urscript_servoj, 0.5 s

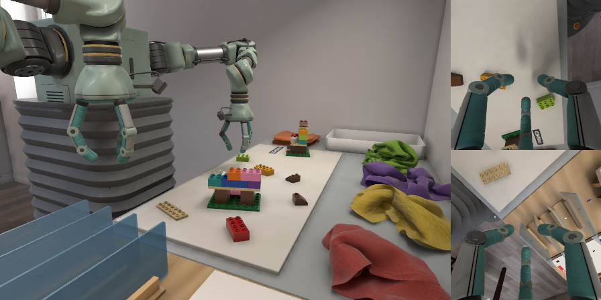R joints 114 59 -109 135 -111 99 -67, 352 -260 190, 0 0 -100, 33 -94 0, 47, tips 0 -31 147, 27 16 147, -27 16 147. L joints 104 57 -120 133 -122 84 -114, 360 262 91, 1 -1 -100, -96 -27 -1, 47, tips 0 31 146, 27 -16 147, -27 -16 147. Torso joints 357. Base. Camera 758 -608 317, -45 86 -24, 89 46 0
servoj([1.9913, 1.0288, -1.9091, 2.3479, -1.9330, 1.7353, -1.1733]) # right
rq_move(171) # right
set_thumb([0.000, -0.031, 0.147]) # right
set_index([0.027, 0.016, 0.147]) # right
set_middle([-0.027, 0.016, 0.147]) # right
servoj([1.8156, 0.9986, -2.0930, 2.3233, -2.1293, 1.4715, -1.9833]) # left
rq_move(171) # left
set_thumb([0.000, 0.031, 0.146]) # left
set_index([0.027, -0.016, 0.147]) # left
set_middle([-0.027, -0.016, 0.147]) # left
set_torso([0.357])
set_base([0.000, 0.000, 0.0000])

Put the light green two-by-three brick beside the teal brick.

servoj([1.9873, 1.0274, -1.9115, 2.3458, -1.9365, 1.7324, -1.1727]) # right
rq_move(172) # right
set_thumb([0.000, -0.031, 0.146]) # right
servoj([1.7857, 1.3248, -2.1645, 2.3177, -2.2381, 1.4887, -2.3081]) # left
set_thumb([0.000, 0.030, 0.146]) # left
set_middle([-0.027, -0.015, 0.147]) # left
set_torso([0.359])
set_base([0.000, 0.000, 0.0001])
